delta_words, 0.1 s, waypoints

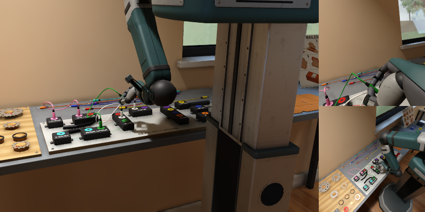R -124 316 1051, -75 56 35, 24 -26 94, 0, tips 18 37 105, 19 54 107, 7 45 63. Base. Camera 426, 1 31 95, 100 -2 0

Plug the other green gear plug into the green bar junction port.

R left 1 down 7 away 1 tipnear 2 cw 2 tipleft 4 open 1t503517490i504484490m500500500 B501500499
